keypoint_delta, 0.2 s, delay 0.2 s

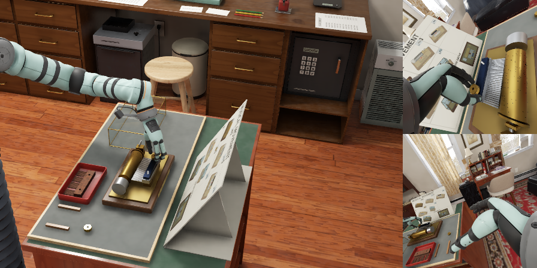R -532 815 825, 50 41 76, 80 10 -59, 81, tips 13 -10 103, 18 89 104, 3 90 105. L -114 991 1263, 0 100 1, -60 0 80, 28, tips 13 -18 105, 18 -59 106, 3 -59 105. Base. Camera 1894, 2 58 81, 100 -4 0

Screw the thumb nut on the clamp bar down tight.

R500500500 L501500499486500461515500537t500499500i499500500m500500500 B500500500
